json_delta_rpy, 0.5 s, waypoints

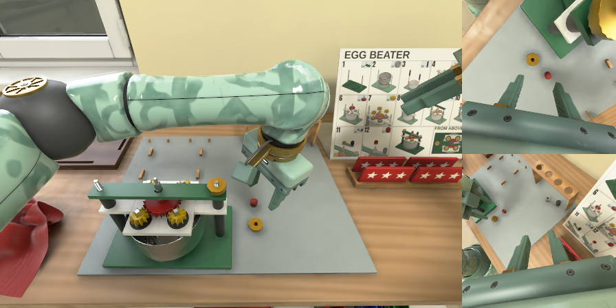R 540 -319 1092, 30 53 -79, 87 -50 0, 32. L 456 -63 945, 8 7 -99, 81 57 11, 52. Base. Head 0 42. Camera 193 0 1280, 74 0 -67, 0 -100 0

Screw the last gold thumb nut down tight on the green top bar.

{"right": {"position": {"x": 0.0, "y": 0.2, "z": 0.0}}, "left": {"position": {"x": -21.2, "y": 10.7, "z": -64.1}, "rotation": {"roll": -2.8, "pitch": 3.9, "yaw": -6.2}}}
